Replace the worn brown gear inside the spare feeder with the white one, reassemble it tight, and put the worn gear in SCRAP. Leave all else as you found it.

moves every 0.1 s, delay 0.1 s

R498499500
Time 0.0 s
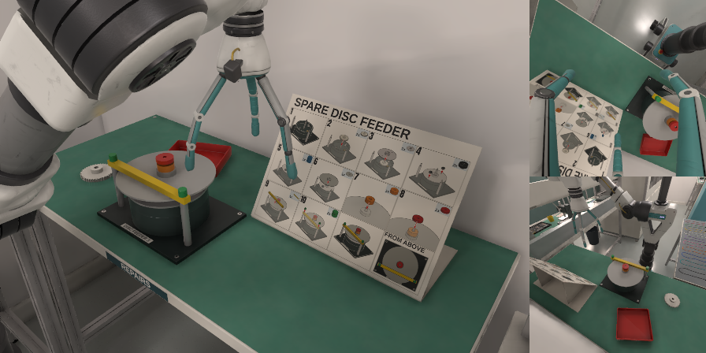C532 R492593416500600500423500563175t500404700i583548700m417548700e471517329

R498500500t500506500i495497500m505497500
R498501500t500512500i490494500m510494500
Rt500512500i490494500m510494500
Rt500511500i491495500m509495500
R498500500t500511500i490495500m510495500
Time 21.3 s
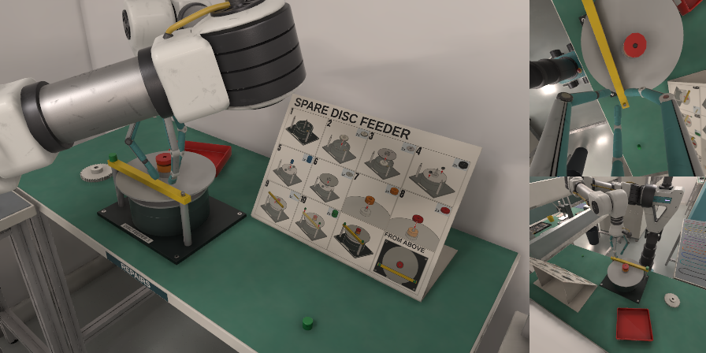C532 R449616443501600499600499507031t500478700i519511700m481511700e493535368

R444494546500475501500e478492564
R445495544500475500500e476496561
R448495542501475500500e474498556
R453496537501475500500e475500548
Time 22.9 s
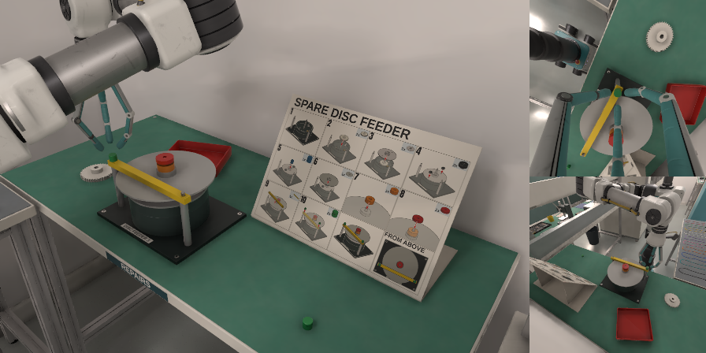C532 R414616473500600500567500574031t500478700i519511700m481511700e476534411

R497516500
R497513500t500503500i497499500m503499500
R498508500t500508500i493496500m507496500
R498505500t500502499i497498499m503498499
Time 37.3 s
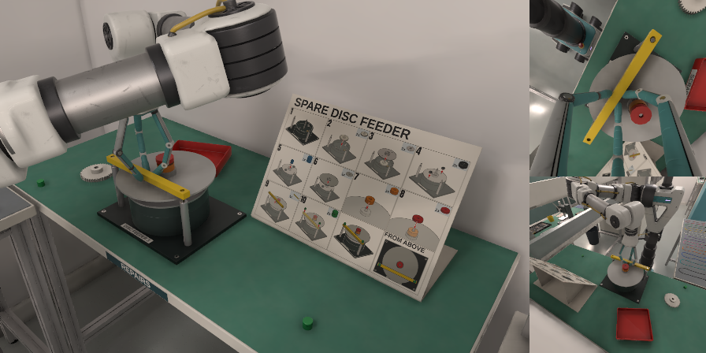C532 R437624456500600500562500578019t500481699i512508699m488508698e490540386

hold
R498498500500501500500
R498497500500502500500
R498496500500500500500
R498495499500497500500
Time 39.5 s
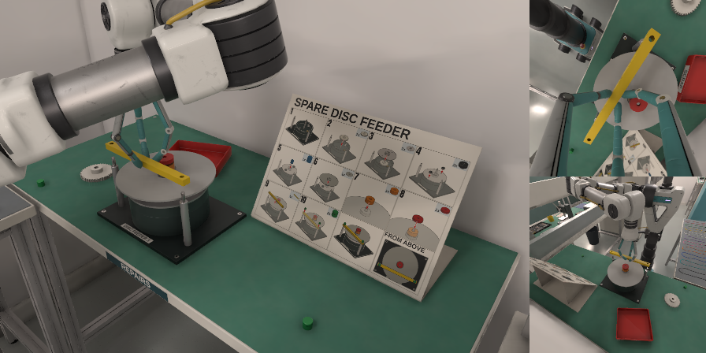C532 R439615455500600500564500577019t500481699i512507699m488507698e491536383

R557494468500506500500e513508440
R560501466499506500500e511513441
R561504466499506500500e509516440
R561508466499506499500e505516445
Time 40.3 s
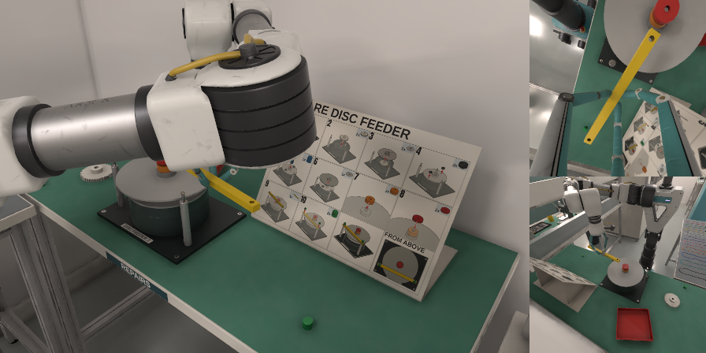C532 R478616434499600500574500567019t500481699i512507699m488507698e496544346

R556529469499506499500
R555531470500506499500
R554532470500506499500
R554534469500506499500
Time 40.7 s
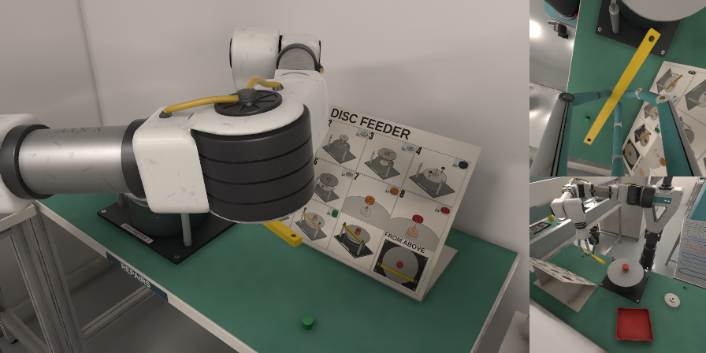C532 R498626423499600500579501562019t500481699i512507699m488507698e495550334

R554534469500506499500e496513480
R554534469500506500500i494497498m505496498
R554534470500506499500
R551533471500506499500
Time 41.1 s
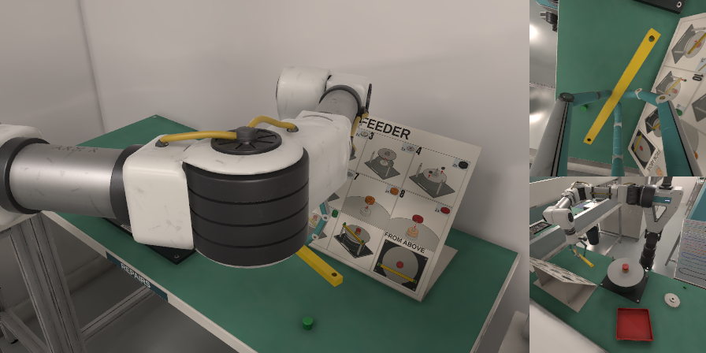C532 R516638413499600500583501556019t500481699i512508699m488508698e493555327

R548531473500506499500t500507498i497494498
R538529478500506499500
R528528483500506499500
R516524490500506499500
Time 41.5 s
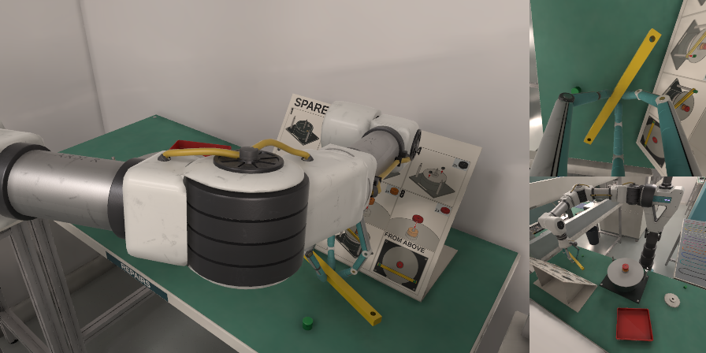C532 R533649403499600500587501550018t500481699i511508698m489508698e493558325

R508518495500506499500t500505499i498496499m503496499
R502511498t500502500i499499500m501499500
R499506499t500499500i501500500m499500500
R498502500i501501500m499501500
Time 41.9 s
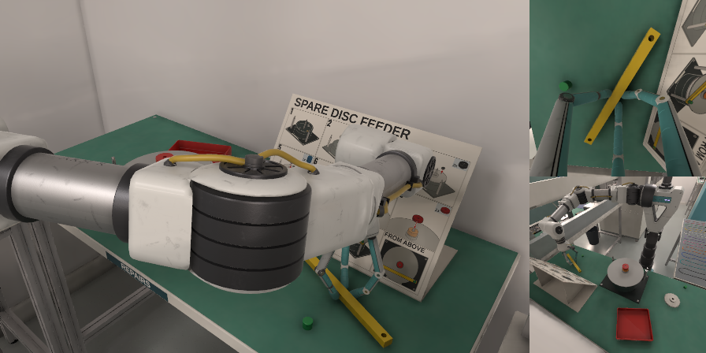C532 R537657401499600500590501544018t500480700i511508698m489508698e493560326

Rt500498500i502501500m498501500
Rt500497500i502501500m497501500
Rt500493500i508503500m492503500
Rt500491500i511504500m490504500
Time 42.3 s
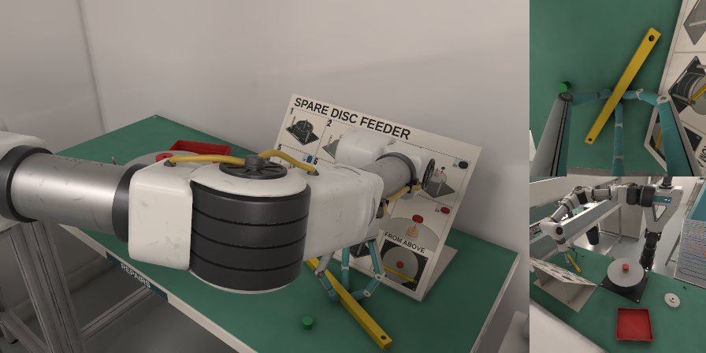C532 R537657401499600500590501544022t500480699i512509698m487510698e493561327

Rt500491501i512505501m489504501
R498497500t500494501i509504501m491503501
R498488500t500500501i504501501m496501501
R496477501500505500500t500500499i500499500m500500501
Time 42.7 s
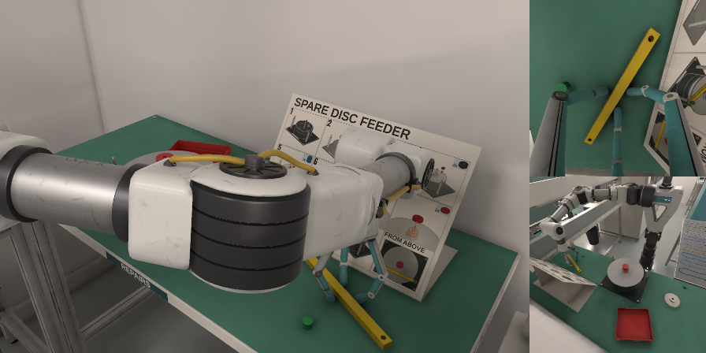C532 R537657401500600500590500544044t500471699i524514699m476513699e493561327

R490467505500521500500t500500499i499499500m501500500e499490496
R481463511500540500500t500497500i501501500m499501500e499488497
R468465521500554500500t500497501i503503501m497502500
R457468529500561500500m497502500
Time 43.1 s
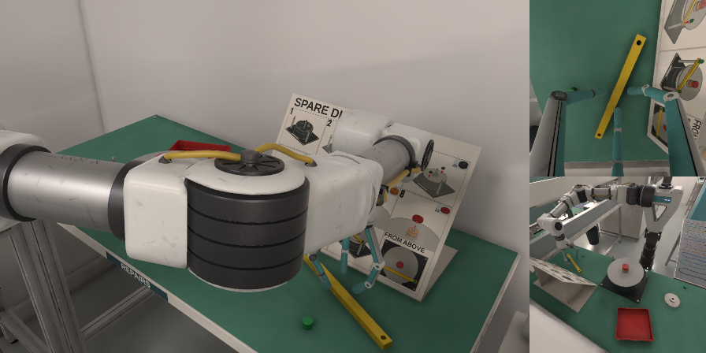C532 R535649402500600500597500525045t500470699i525514699m475514699e493558325

R448471534499564500500i502501500
R445473537499566500500
R444474538500566500500e504488520
R444474537500566500500e505487524
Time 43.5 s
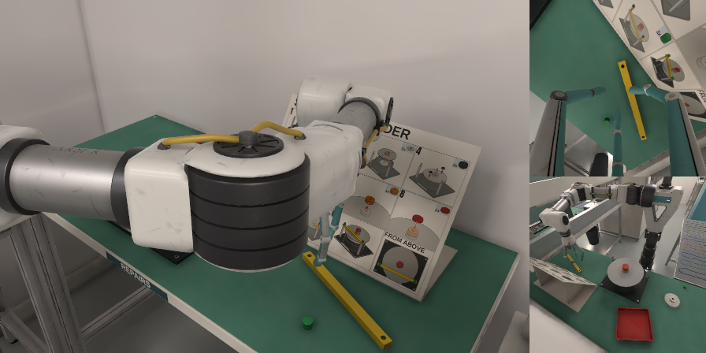C532 R522640411500600500593500464051t500468700i528516700m472516699e494555328

R444474537500566500500e505486526
R443473537500566501500e504484529
R443475537500566501500
R443475537500566500500
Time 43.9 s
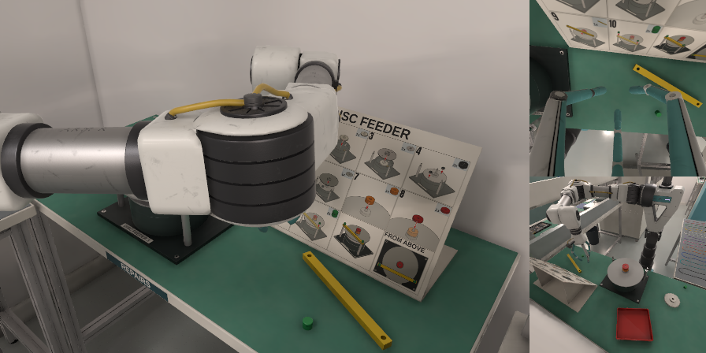C532 R502631426500600500534500406051t500468700i528516699m472516699e495550338

R444474537500566500500
R444473537500566500500
R444474537500566500500e497478543
R444474538500566500500e494476546
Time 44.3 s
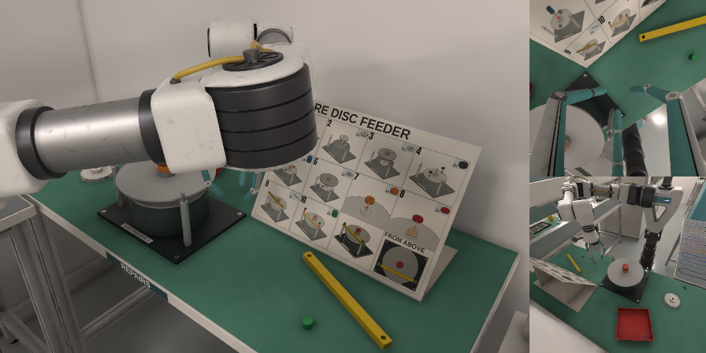C532 R484623439500600500461500408051t500468700i528516699m472516699e496544351

R443474538500566500500e491474547
R443475537501566500500e488475547
R444476537501566500500e484474548
R446480535501566500500e482475546
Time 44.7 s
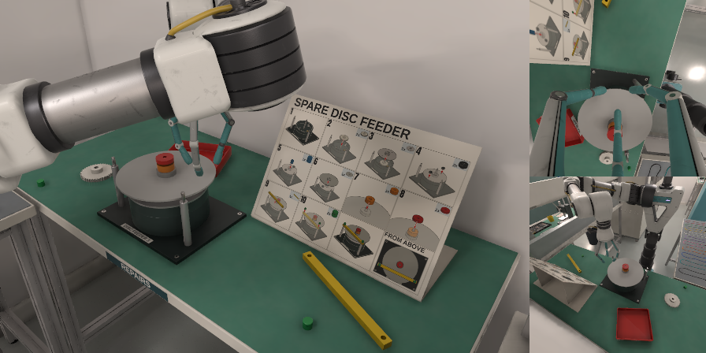C532 R465614452501600500408500460051t500468700i528516699m472516699e493535368

R451492532500566501500e482481543
R459505527500563501500
R471520518500554501500
R483526511501541500500
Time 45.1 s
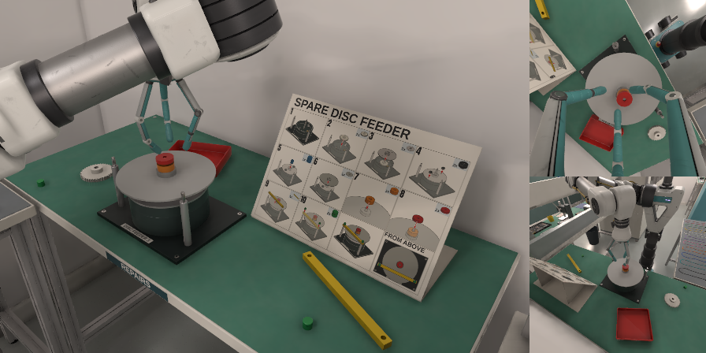C532 R451610462500600500403501525051t500468700i528516699m472516699e487527384

R492526504501525500500
R496520501t500504500i497499500m503498500
R498513500t500509500i492496500m508496500
R499507499500501500500t500502499i497499499m503499499
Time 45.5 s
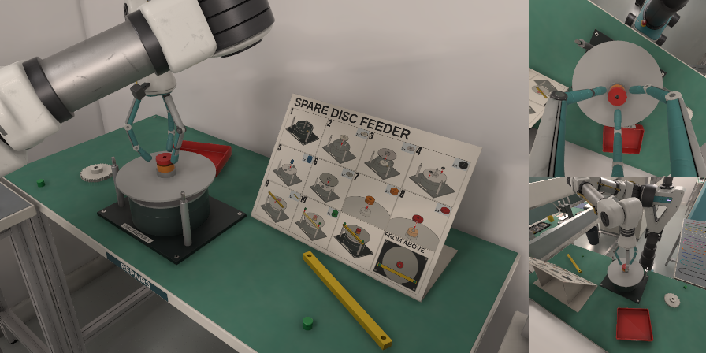C532 R445619466500600500424500565050t500469700i527516699m473516699e486528389

Rt500508498i490494498m510494498
Rt500513496i485491495m515491495
R498499500t500518496i480488494m520488494
hold
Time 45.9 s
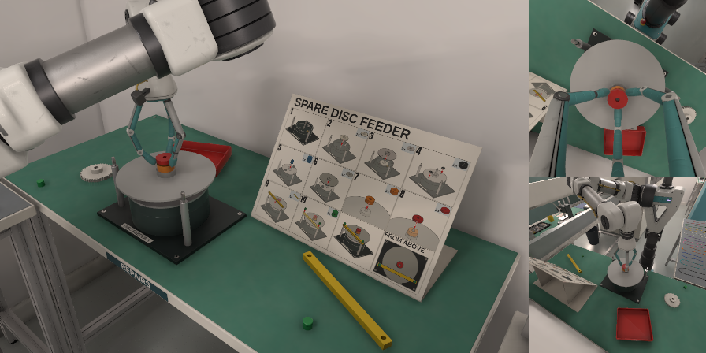C532 R445621466500600500425500566034t500476699i520512698m480512698e486529389

Rt500515496
Ri483490494m519489493
hold
R498499501500494500500t500519494i478487492m524486491
R498499501500474500500t500527490i468482486m534481485
R498499501500453500500t500528490i467481485m535481484
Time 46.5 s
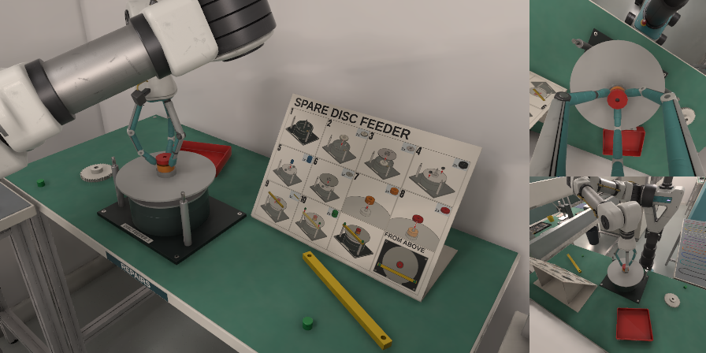C532 R445621465500600500423500563032t500477698i518511698m480511698e486529389

R498499501500437500500i469480485m537482484e504509498
R498498500500430500500i470476485m538487484
R497498500500427500500i473471485m539493485
R497498500500426500500i478465485m541499485
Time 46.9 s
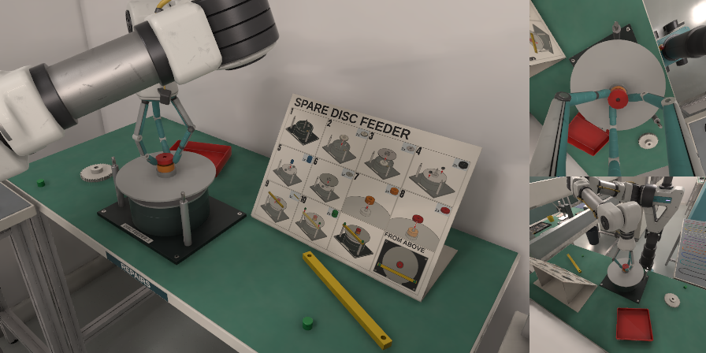C532 R445621466500600500400500500031t500479698i510520697m478499697e487532390

R497498500500426500500i482461485m542504485
R497498500500426500500i482460484m543505485e504511498
R499498498500427500500
R501499497500427500500i468470483m534495487
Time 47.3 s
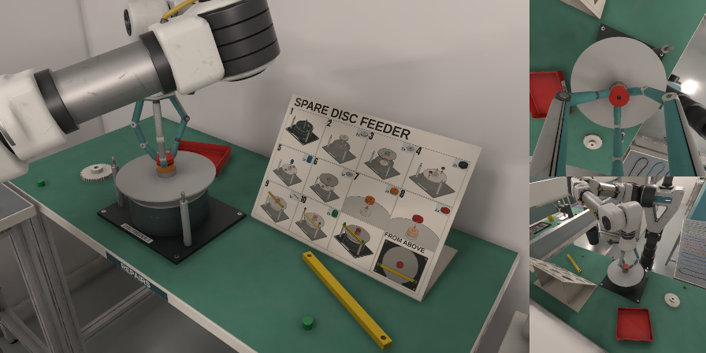C532 R444621467500600500433500426030t500479698i525511699m487510697e488536390

R503499496501427500500i462475483m527490488
R505498497501427500500t500524492i459478484m524488489e504508495
R505498498501427500500
R505498500501427500500
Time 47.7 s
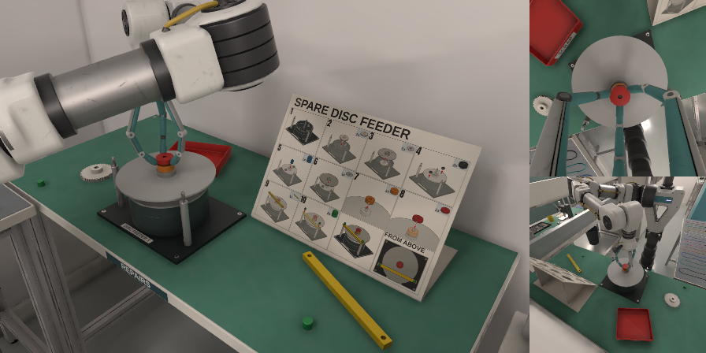C532 R444621466500600500510500401030t500480697i526512699m487511698e489540389

R504499501501427500500t500523492i461473482m530490487
R504499502501427499500
R503499503501427499500i463472482m532491486e502507499
R502499504501427500500
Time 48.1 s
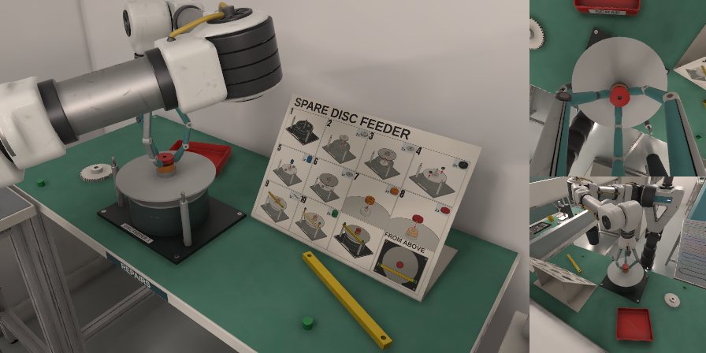C532 R444621465500600500581500441030t500480697i523513699m485510698e490543389

R501498504500427500500
R501498505500428500500i464472483m532492487
R499499505501427500500e501506500
R498498506501427500500e501506500
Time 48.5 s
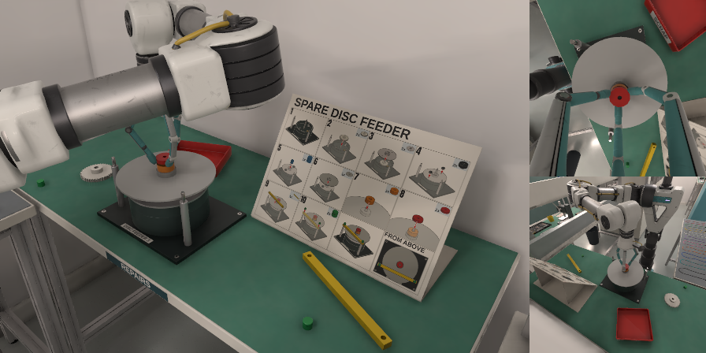C532 R445621464500600499598500520030t500480697i523513699m485510698e490545389

R497498505501427500500t501523492i463472482m532493487e501504499
R496499505500427500500
R495498505500427500500
R494498504500429500500t501516495i474480489m521493492
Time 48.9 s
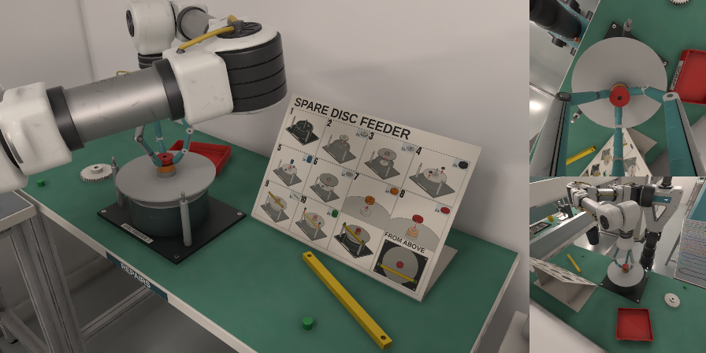C532 R446621465500600500551500586030t500480697i523513699m485510698e490546390

R493498504500439500500t500505499i492494498m507499498
R493499503500453500500t500499500i501500500m500501500
R493499501500471500500i503500501m501502500
Rt500500499m501504500
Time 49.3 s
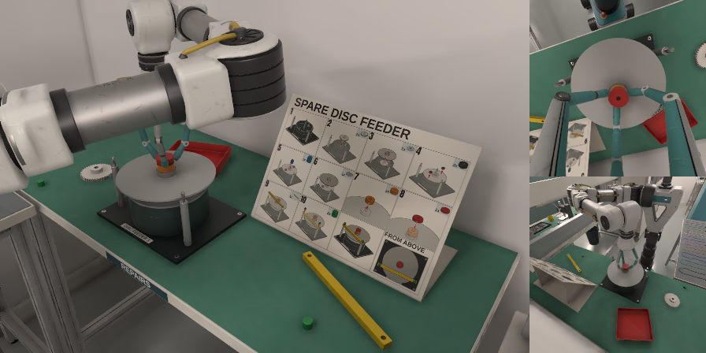C532 R446621466500600500488500599034t500477698i522514698m480508698e490548390

Rt500500499i503502500
Rt500495500i506504500m498507500
Rt500492501i505503500m494508500
Rt500491502i502501501m491506500
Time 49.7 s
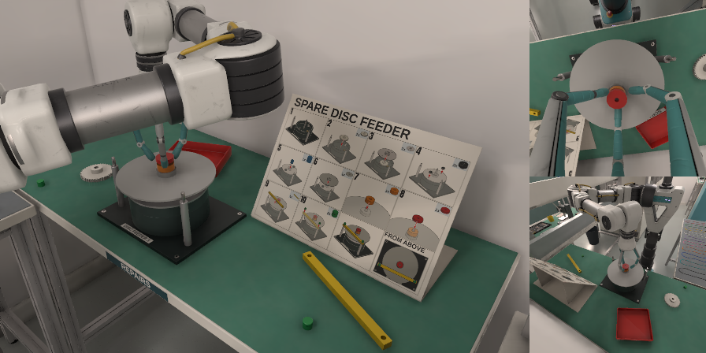C532 R445621466500600500481500598044t500473698i528516699m478514699e490549390

R500499500500507500500t500497501i498499500m496501500
R500499500500527500500e501496496
R500499500500549500500t500502500
R499498499500564500500
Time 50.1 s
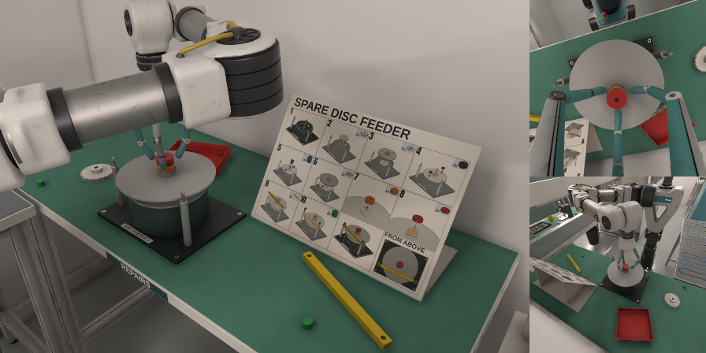C532 R445621466500600500497500600052t500468699i527516699m472517699e491549390

R498499499500570500500
R498499499500572500500e500493497
R498499500500573500500
R499499500500573500500
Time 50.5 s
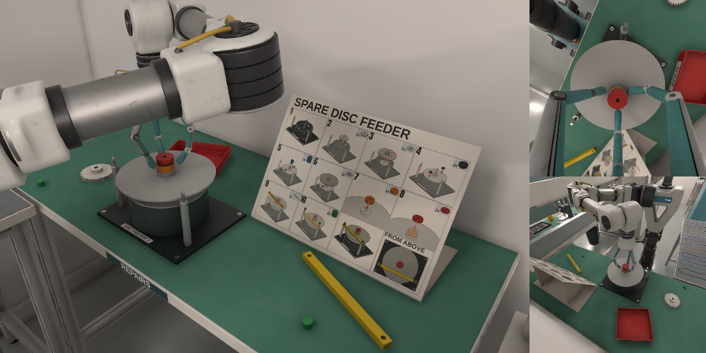C532 R445621466500600500569500572051t500468699i527516699m472516699e490547390

R499498500500572500500
R499499500500572500500e500493497
R498499500500572500500
R498499500500573500500
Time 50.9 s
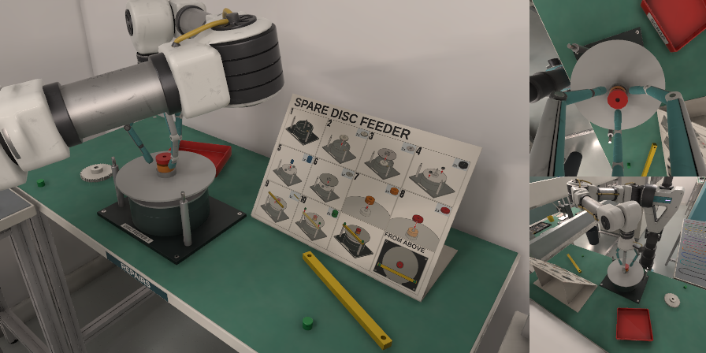C532 R445621466500600500600500497051t500468699i527516699m472516699e490544390

R498499499500573500500
R499499500500573500500e500492496
R498498500500573499500
R498498500500572499500
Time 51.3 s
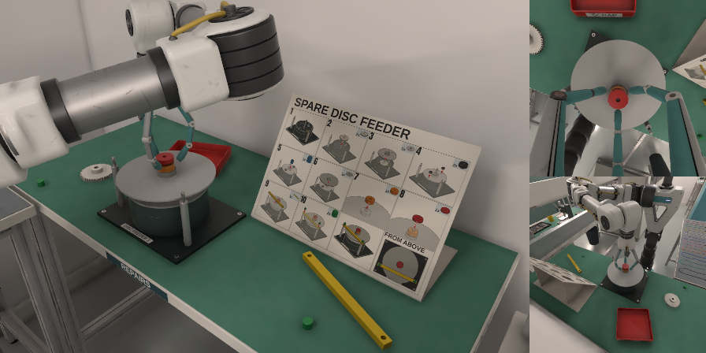C532 R445621466499600500564500423051t500468699i527516699m472516699e490542389

R498499500500572499500
R499499500500572500500
R499499500500573500500e499493498
R498499500500573500500
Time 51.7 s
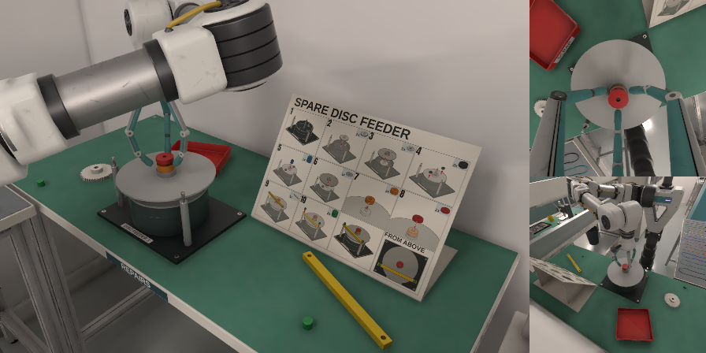C532 R445621466500600500497500400051t500468699i527516699m472516699e489539389

R498499500500573500500
R498499499500573500500e498491498
R499499500500573500500
R499499499500572500500
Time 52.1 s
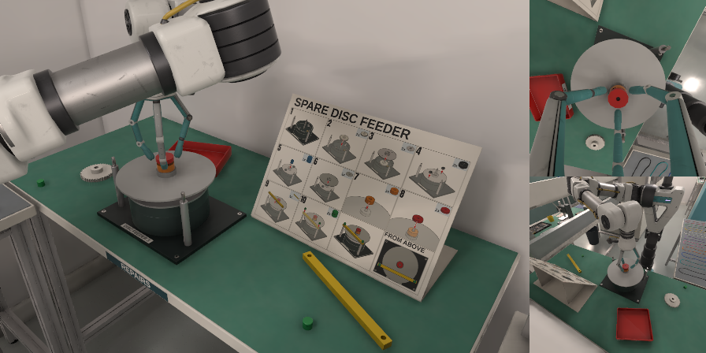C532 R445621466500600500417500444051t500468699i527516699m472516699e488536389

R499499500500572500500e497488498
R499499500500572500500
R498499500500569500500t500503500i497498500m502498500
R498499500500559500500t500509500i493496500m507495500
